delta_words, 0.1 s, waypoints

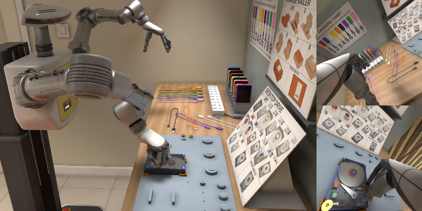R -14 609 920, 3 100 -1, 87 -3 -49, 1, tips 18 38 123, 19 62 124, 7 49 68, -11 46 60. L -19 326 1559, 0 100 0, -100 0 9, 104, tips 9 10 133, 25 -112 135, 6 -113 135, -11 -113 131. Base. Camera 662, -1 38 92, 100 2 0

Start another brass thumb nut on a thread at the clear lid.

R right 1 down 3 cw 32 close 1t501513495i502491495m500499501r500500502 L near 1 tipaway 0 B500500500
